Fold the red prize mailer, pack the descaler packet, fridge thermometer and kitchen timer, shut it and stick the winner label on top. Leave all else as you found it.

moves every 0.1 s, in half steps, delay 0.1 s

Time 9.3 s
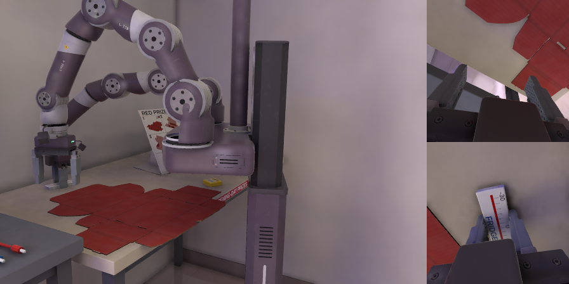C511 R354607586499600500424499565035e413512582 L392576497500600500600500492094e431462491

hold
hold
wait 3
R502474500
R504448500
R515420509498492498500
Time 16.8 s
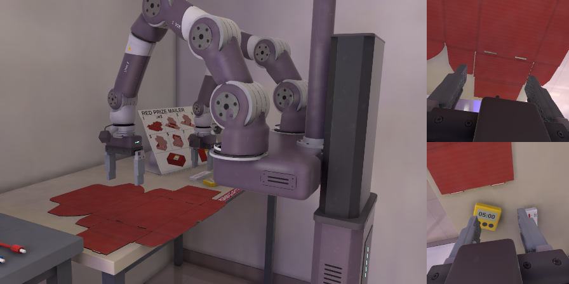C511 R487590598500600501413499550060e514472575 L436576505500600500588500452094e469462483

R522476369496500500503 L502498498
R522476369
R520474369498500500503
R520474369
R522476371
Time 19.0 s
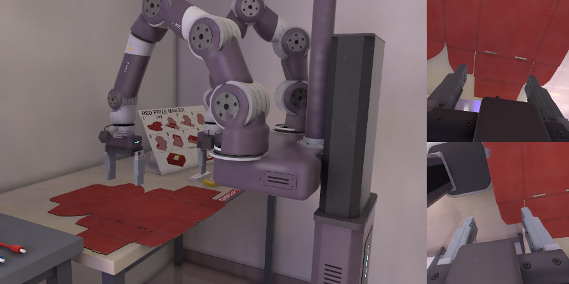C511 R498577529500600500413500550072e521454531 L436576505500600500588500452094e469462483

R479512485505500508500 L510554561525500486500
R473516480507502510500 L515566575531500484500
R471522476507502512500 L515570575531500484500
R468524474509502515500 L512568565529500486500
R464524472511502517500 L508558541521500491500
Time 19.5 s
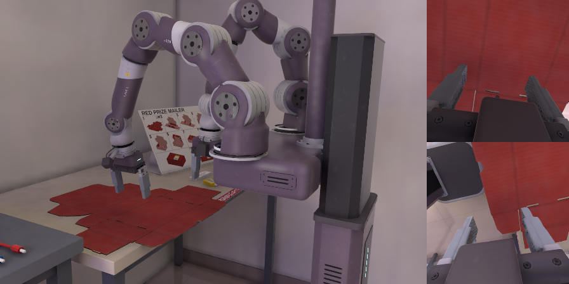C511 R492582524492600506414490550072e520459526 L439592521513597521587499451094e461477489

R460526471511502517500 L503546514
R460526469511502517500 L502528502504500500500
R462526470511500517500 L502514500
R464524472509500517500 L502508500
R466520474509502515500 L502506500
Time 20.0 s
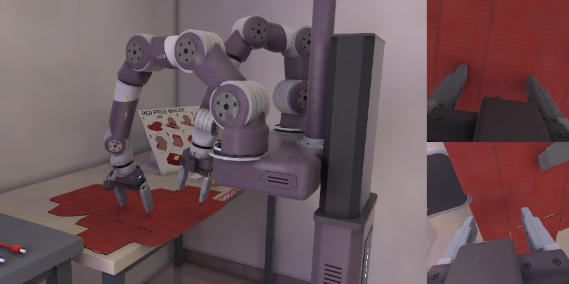C511 R481590516478596517417472549072e524473519 L440603527517594530587500451094e457488491

R471516478507502512500 L502506500
R477514483505500510500 L500506500
R485512487503500508500 L502506500
R489508491504502506500 L502504500
L502504500
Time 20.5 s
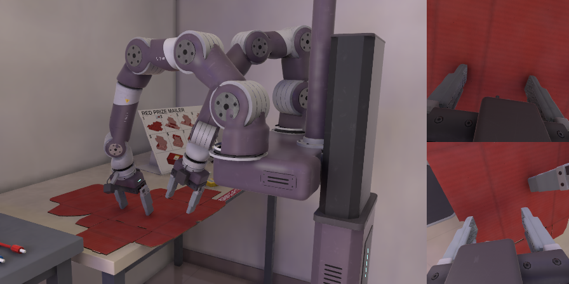C511 R473595510468592523421461548072e523482514 L440605527517594530587500451094e456490491

hold
hold
hold
hold
R500498502
hold
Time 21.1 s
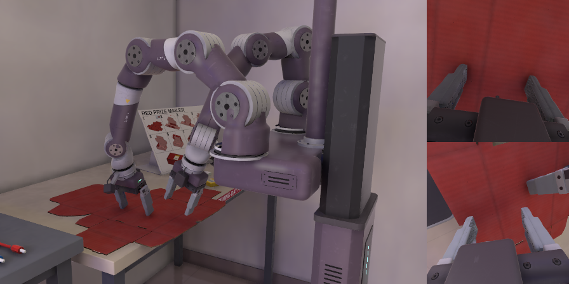C511 R473595510467591525422459548072e523484514 L440605527516594530587501451094e456490491

hold
hold
L502506500
L502508500
hold
R500500500
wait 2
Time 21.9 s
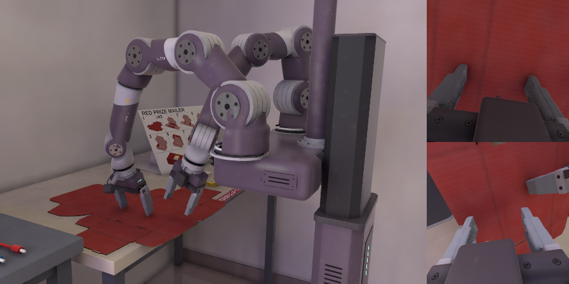C511 R472595510467591525422459548072e523484514 L440605527516594530587501451094e456490491

L492510505
L481510513
L475510516
L473510518
L473510518
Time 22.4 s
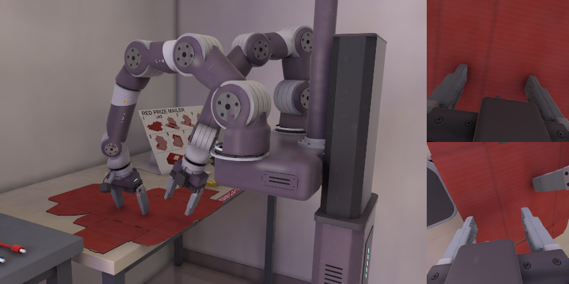C511 R473595510467591525422459548072e523484514 L436605529516594530587501451094e455492492

L473510516
L475510516
L479510515
L489514509
L500516504
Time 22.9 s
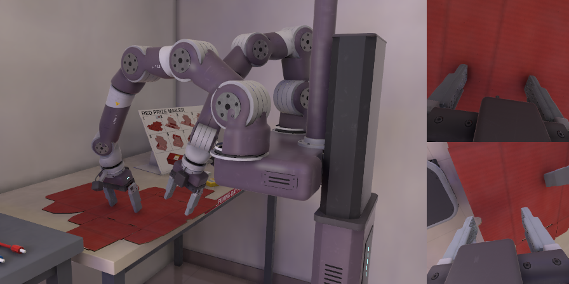C511 R473595510467591525422459548072e523484514 L429605532516594530587501451093e453495493

L502520502
L502522502
hold
hold
R500512500500502500500
R504524496500504500500
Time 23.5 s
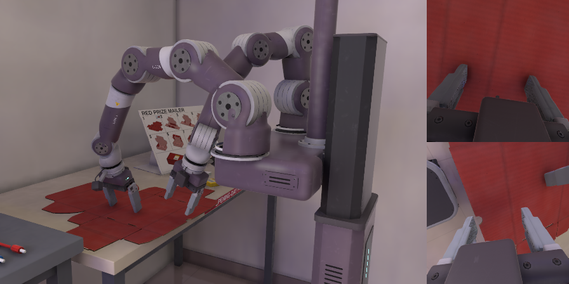C511 R473595510467591525422459548072e523484514 L429605532516594530587501451093e453495493

R504532498e489522489
R500536502e481524487
R498534502
R498528502
R492518507
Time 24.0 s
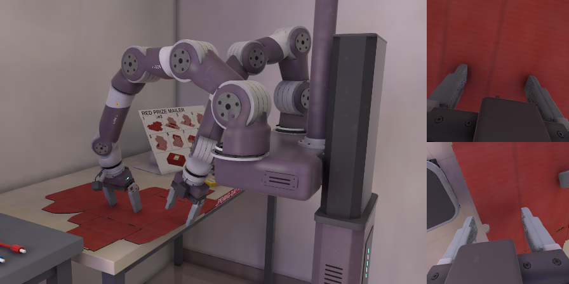C511 R474604509468591526423459549072e520490511 L429605532516594530587501451093e453495493

R483506511
R483498511
R488494507
R494488504498500496500
R494482504494500494500
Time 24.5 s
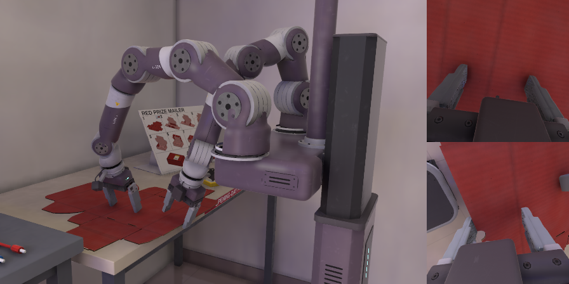C511 R471605511468591525423459549073e518492512 L429605532516594530587501451094e453495493

R492480505493500492500
R491478509493502490500
R491474513491502485500
R487470519489500485500
R480462529
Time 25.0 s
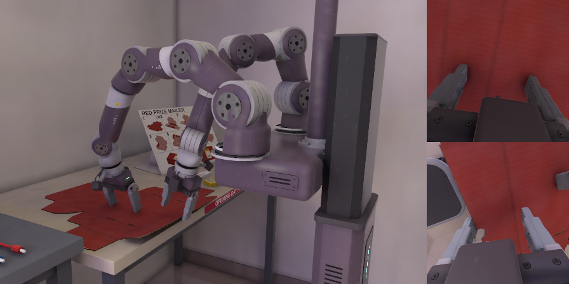C511 R470600512478596519420471552073e512484514 L429605533516594530587501451094e453495493

R476458537498500500500 L504524498
R482472527
R489490513502500502500
R494498506
hold
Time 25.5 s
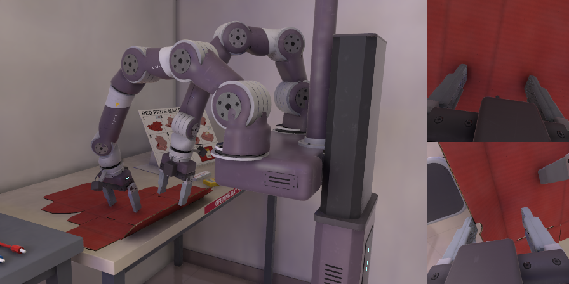C511 R467592517480597515418475552073e510476519 L429605533516594530588501452094e453495493

R494500508502500500485
R482492525500500500500 L508522498
R469486542498500500483 L510524497
R471494548496500496500
R475506549496500494496 L512524497
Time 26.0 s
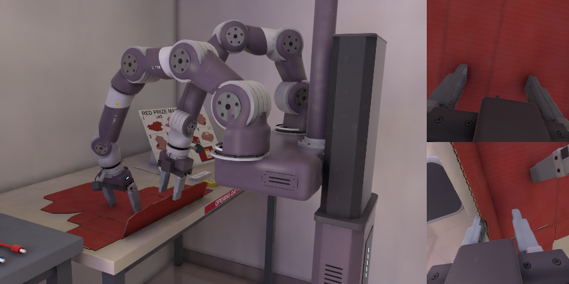C511 R464591522480597514418476552042e508475522 L429605533516594531588501452094e453495493

R473518548496500498500
R471524546
R475528541
R480530533
R489524523
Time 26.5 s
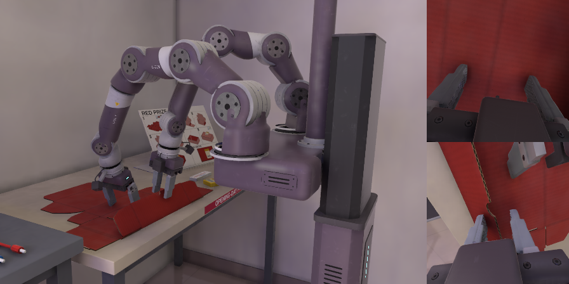C511 R457595533483598511417480553039e500478530 L429605533516594530588501452094e453495493

R495518516
R497516514
R501508512504500498500
R514480503503500490500
R528448494499498482500
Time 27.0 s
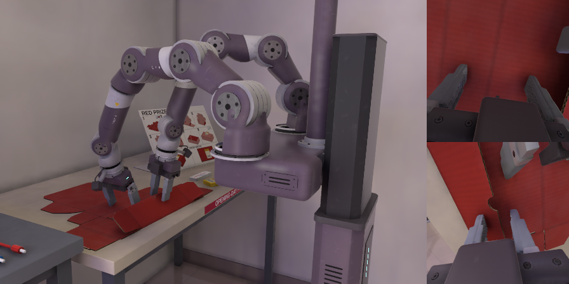C511 R455598535483598510417480553039e498480532 L429605533516594531588501452094e453495493

R547426491493496478500
R568424494489496477473
R587448511487496481500
R602476530487498485462
R608496539487500487500
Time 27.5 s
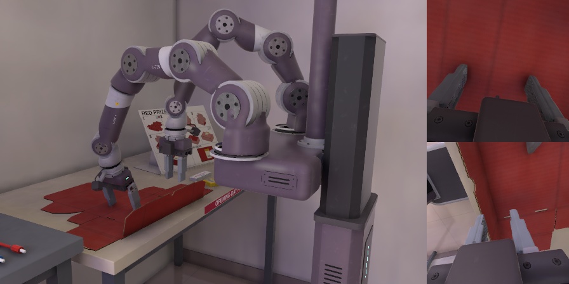C511 R471582536500600503414499551038e506465535 L429605533516594530588501452094e453495493

R606508541489500487500
R594530540493500488500
R576556535495500490500
R548576527
R519580523502502500500
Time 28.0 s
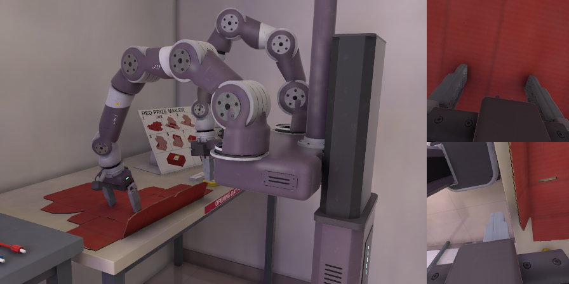C511 R496588547510599493414512550000e510465546 L429605533516594530588501452094e453495493

R488562531507504508500
R467538542511510515500
R459520548511524515500
R453508543509540511500
R438504532506556504500
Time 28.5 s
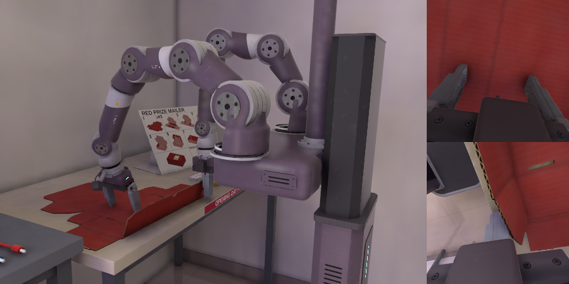C511 R492603557502600498419503559000e503477554 L429605533515594530588501452094e453495493

R425502517502568502500
R424500497502574500500
R431498478502576500500
R443500456502578500500
R454502439500580502500
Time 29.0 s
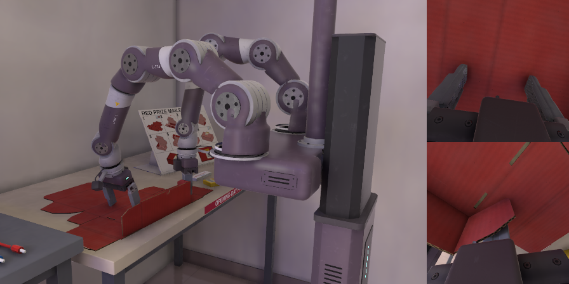C511 R474603559501600500471500596000e497481552 L429605533515594530588501452094e453495493

R474504436500576502500
R491504443500568500500
R507504450500558500500
R515504455500548502500
R512504469498532502500
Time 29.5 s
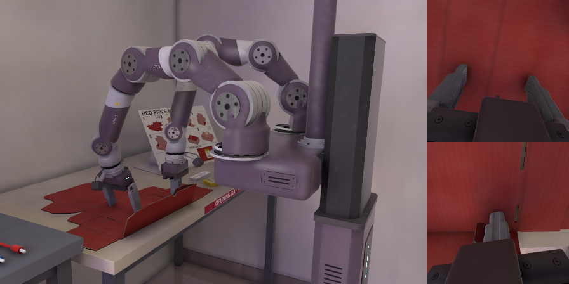C511 R468604543501600501537499593000e494482541 L429605533516594530588501452094e453495493

R506502492498514500500
R496502528498506500500
R490500564498502500510
R499492582500500500507
R509484587500498500520
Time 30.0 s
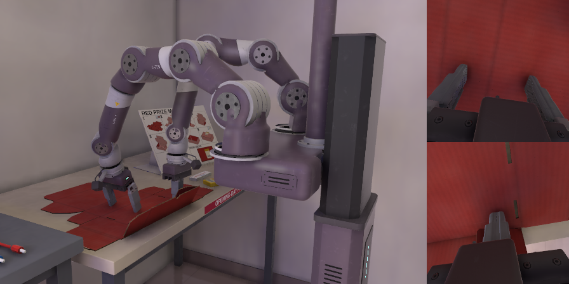C511 R468605546500600500551500586010e494483543 L429605533516594530588501452094e453495493

R487482583 L510522497
R459484578502500500537 L508522498
R439488572500502502500
R428492570498502506514 L506522498
R428500562494504508500
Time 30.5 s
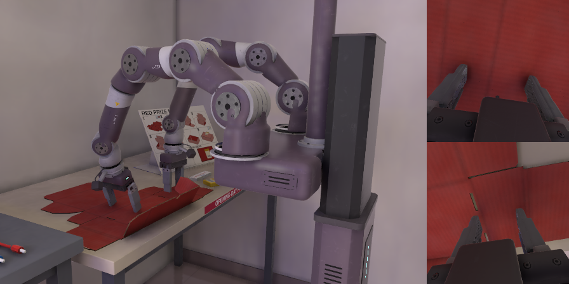C511 R461601568499600499551502586056e495484558 L429605533516594530588501452094e453495493

R435506550493506510500
R456516533495504510500
R477526517
R492524505
R496516500500500502503
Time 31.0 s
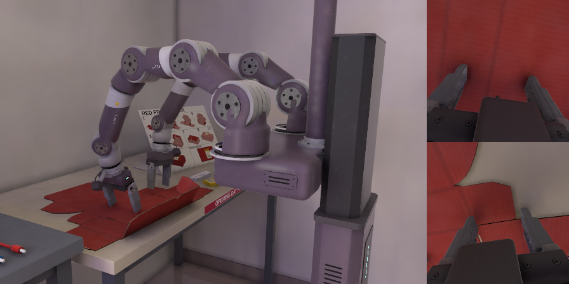C511 R447604580493600494554509584070e492494565 L429605533516594530588501452094e453495493

R498512500
R500512500
hold
hold
R488506497498496502500
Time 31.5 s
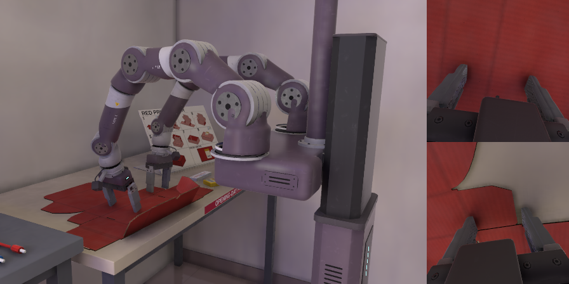C511 R447606580492600494554509584073e492496565 L429605533516594530588501452094e453495493

R476504495498494502500
R474502492
R485500489 L506522500
R491494491
R491482491
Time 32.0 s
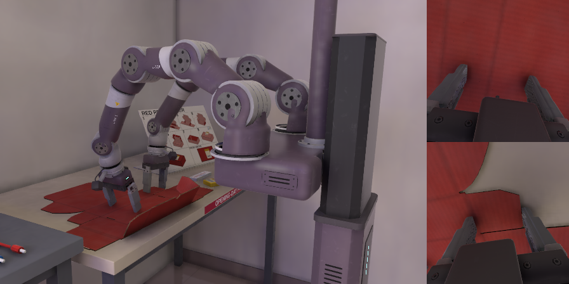C511 R444606579493600494552508585075e490498564 L429605533516594530588501452094e453495493

R489466489
R487456485
R483452477
R482456475
R496482500
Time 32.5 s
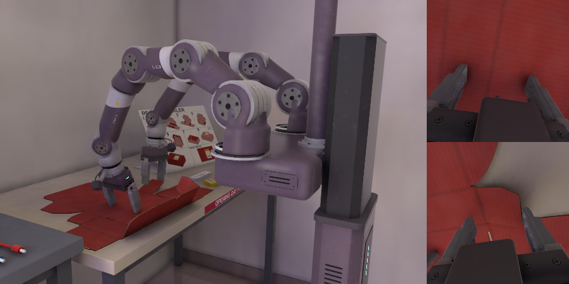C511 R443597577493600494552508585074e492491562 L429605533515594530588501452094e453495493

R512514529496500504500
R518540531494500504500
R511552519492500505500
R500542502490500505500
R493520490490500505500
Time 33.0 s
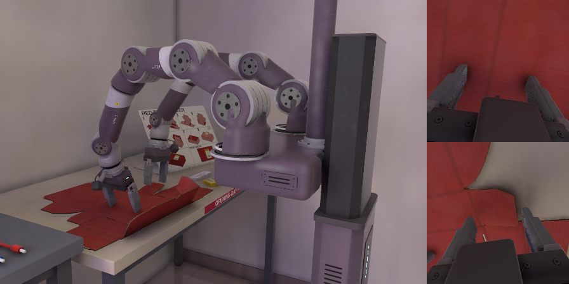C511 R444602580490599490551513585073e492494566 L429605533516594530588501452094e453495493

R491492483490500507500
R491470481488500507500
R486456475490500503500
R482454469492500500500
R486472475496500500500
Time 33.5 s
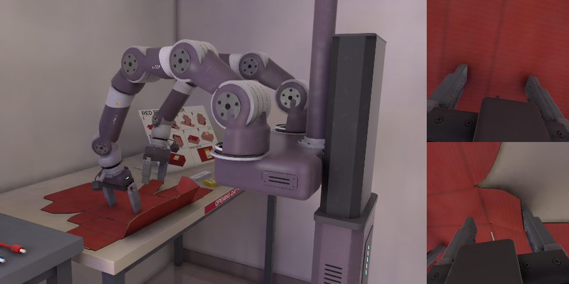C511 R442598577486597480550524583074e493493567 L429605533516594530588501452094e453495493

hold
R498500498
hold
R496498496500500500485
R485488477
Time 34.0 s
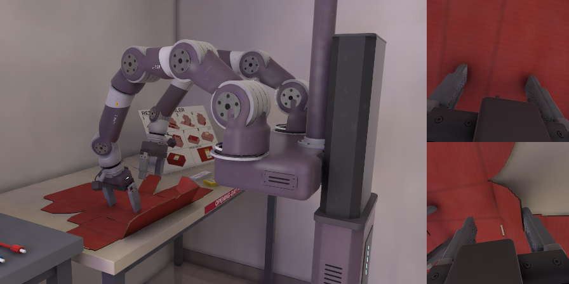C511 R441594573486597479550525583073e493491566 L429605533516594530588501452094e453495493

R475482458502500498483
R473494452504496494500
R475510454506492494496
R477524456
R476534460
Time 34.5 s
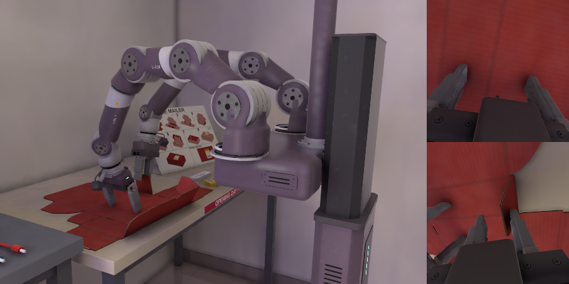C511 R435593563490598482548521585039e490491558 L429605533516594530588501452094e453495493

R480538469
R487538479
R493532488
R498520492500498500500
R512494495506494498500
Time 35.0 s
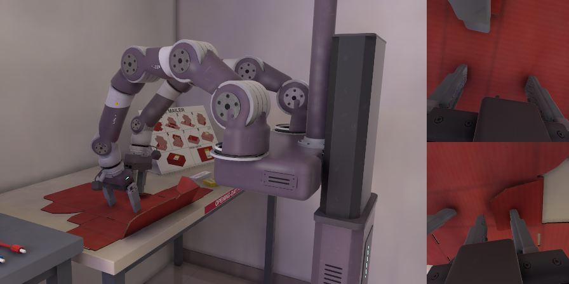C511 R431603556490598482548521585039e486500554 L429605533516594530588501452094e453495493

R526472494510488497506
R533466486512468499500
R538472476512446503510
R532486472508434506500
R526498470503430508510 L506520498
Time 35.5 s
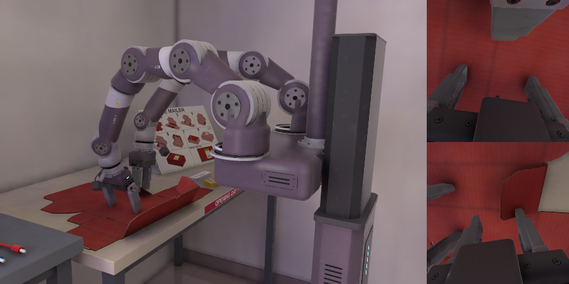C511 R438597552493599489525512596055e489490549 L429605533516594530588501452094e453495493

R524504469501428510500 L504502492
R524506469501426512510 L501480482498502500500
R524504467501426512500 L504448460490502505500
R526502466501428510511 L512424439479502511466
R524508463501428510500 L525420423473502514500
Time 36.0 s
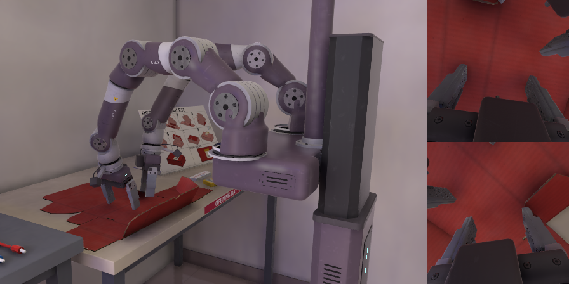C511 R444598544490599486456508590075e492486545 L429600528515595527587500451094e454489491

R516518461501432512508 L537426416471502512460
R506524464499444512500 L555444417475502509468
R500524468500458508500 L571466422480500505468
R499516482502478504500 L581480427482500501500
R500510494500494502500 L583488427484502497490
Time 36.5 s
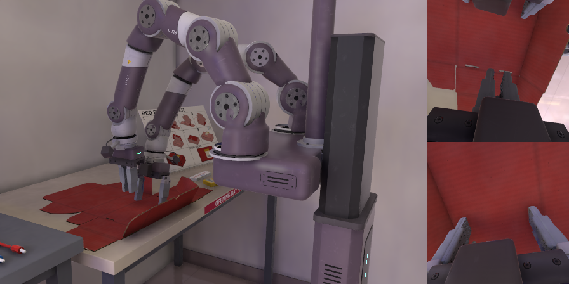C511 R447603534490598482414501551094e492489541 L441583507505600506587499451010e467466484

R502508500 L573496418486502493500
R502508500 L556508409489500491500
R500506500 L531532414491500491500
R500506500 L511558427492500494500
R502510500 L499574452
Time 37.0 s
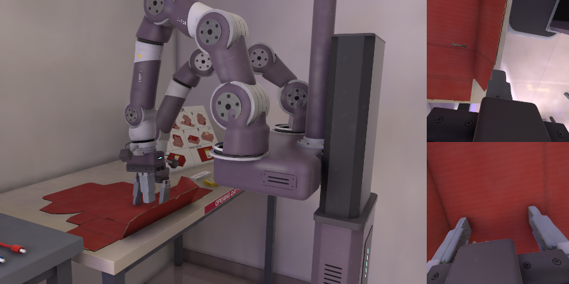C511 R447606533490598482413500549094e491491541 L457585485510599495586489451000e470462477

R502514500 L489578477500500502500
R502518500 L468560498505496510500
R502522500 L445538509507490516500
L435520516507476516500
L437510522505460512500
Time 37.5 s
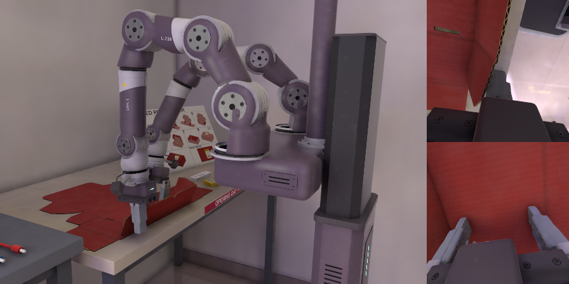C511 R447606533489598482413499549093e491492541 L450602479505600497589494454000e457477476

L439502540502444506500
L446500559498434502500
L464500570498428502500
L486500571500424502500
L510500573500420502500
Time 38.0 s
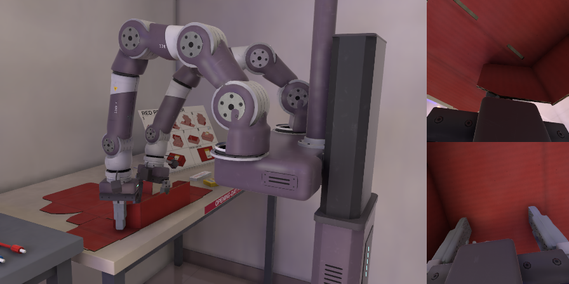C511 R447606533489598482413499549093e491492541 L436604491500600499600500507000e455481482

L534502570500420500500
L541502555502424500500
L544506535502430500500
L547506519500442500500
L545504511500454498500
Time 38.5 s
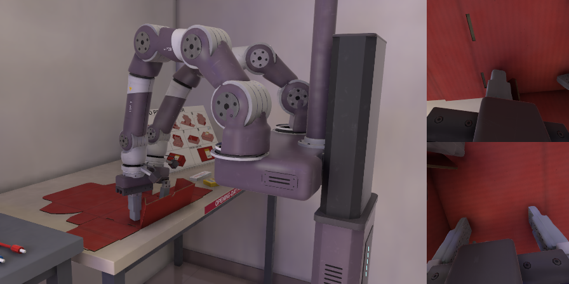C511 R447606533489598482413499549093e491492541 L444604507499600500570501572000e462482493

L530504506502470498500
L508502500500484500500
L473500490
L437500482500500498510
L426492463502500498507
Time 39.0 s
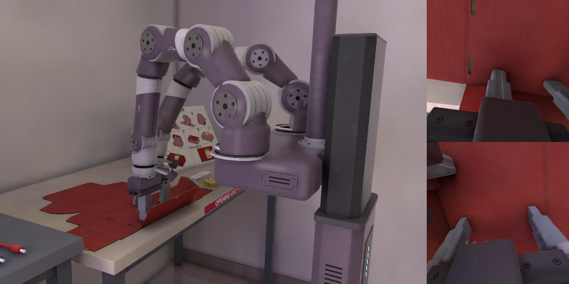C511 R447606533489598482413499549093e491492541 L448605507499600500549501587000e463482495

L427484453500500500523
L420482471
L410484498500500500540
L405490520502498500500
L406496530506498500514
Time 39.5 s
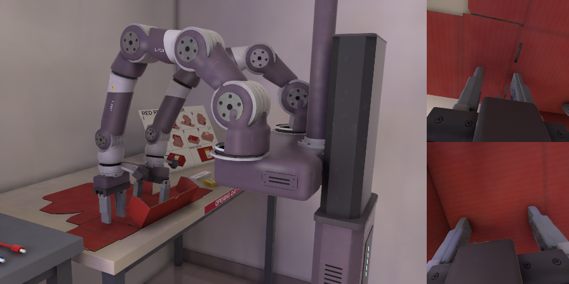C511 R447606533489598482413499549093e491492541 L426602500501600501549499587056e454483485

L414500535510496499500
L424506533512496499500
L450518525510496501500
L477526513
L490524505
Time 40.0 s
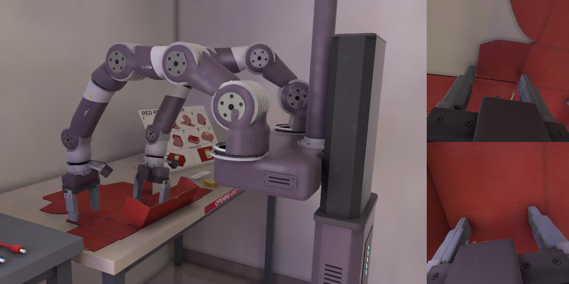C511 R447606533489598482413499549093e491492541 L405603508502600509546491588070e446495483

L498518502502500502503
L500514502
L500518500
L500520498
hold
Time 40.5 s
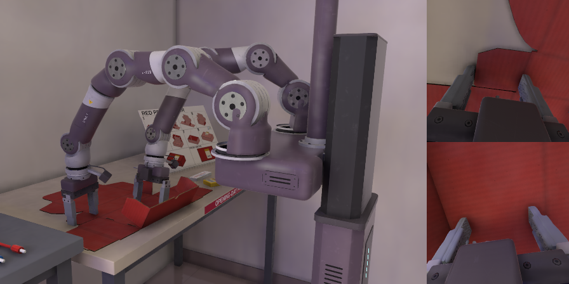C511 R447606533489598482413499549093e491492541 L404606508500600509546492589072e445498484

hold
hold
hold
L500510502
L502504504
L503504508
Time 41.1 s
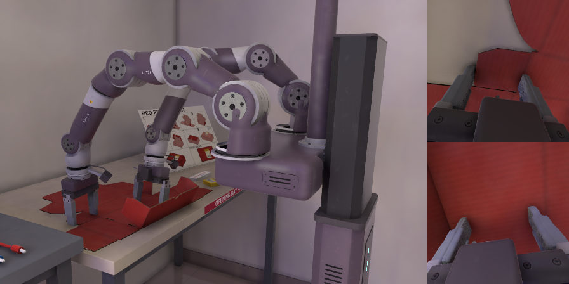C511 R447606533489598482413499549093e491492541 L404606508500600508546492589073e445498484

L505502512
L505496512
L505484510
L507468512
L509458517504500496500
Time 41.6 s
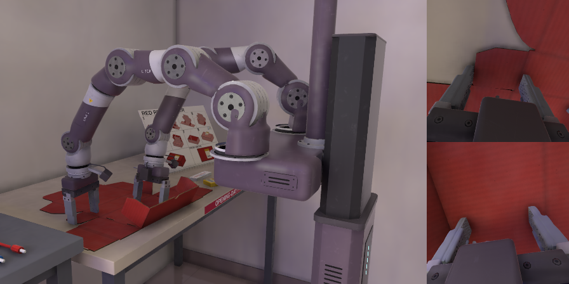C511 R447606533490598483413499549093e491492541 L404604509501600509546492588074e446496484

L514454525
L514456525
L500484502
L484516473
L482538469504500498500
